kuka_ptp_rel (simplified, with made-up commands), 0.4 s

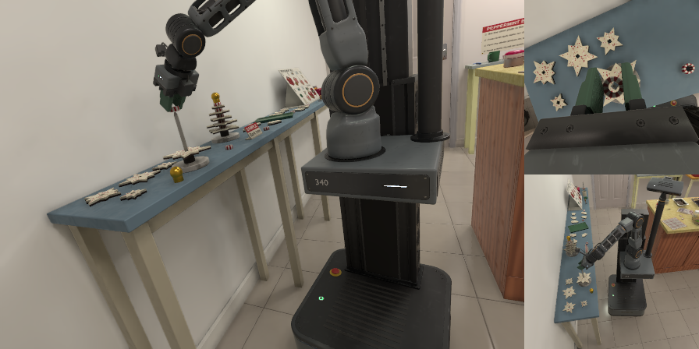R joints 49 2 114 -49 39 -104, 292 -408 1049, -3 -70 -71, -100 4 0, 26. Torso joints 424. Base. Camera 752 226 1042, -74 -60 -32, -57 80 -20

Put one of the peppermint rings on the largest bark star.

PTP_REL {A1 -0.05, A2 1.42, A3 2.02, A4 -3.74, A5 -2.08, A6 4.55}
GRIP(22.5)
